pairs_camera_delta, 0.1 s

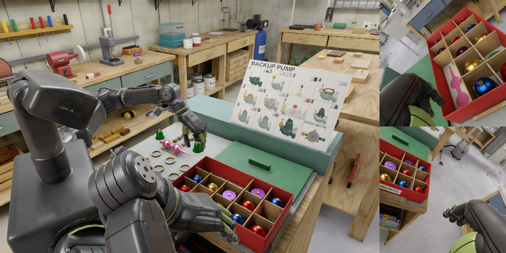R 9 207 463, 3 87 48, 87 -26 41, 96, tips 15 -12 123, 21 106 124, 4 106 125, -13 107 122, -28 104 102. L 21 76 965, 7 86 50, -82 -23 52, 28, tips 15 -17 125, 15 -77 125, 7 -43 74, -10 -40 65, -21 -39 59. Base. Camera 1531, -3 -87 -48

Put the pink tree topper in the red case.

R: position x=+0 y=+0 z=+0 | L: position x=-24 y=-19 z=+36 rotation rx=+1.1 ry=+8.6 rz=+4.7 thumb thumb_x=+0 thumb_y=+0 thumb_z=+0 index index_x=+0 index_y=+1 index_z=+0 middle middle_x=+0 middle_y=+0 middle_z=-1 ring ring_x=+0 ring_y=+0 ring_z=+1 little little_x=-1 little_y=+0 little_z=-1 | base forward=+0 left=+0 turn_left=+0.0
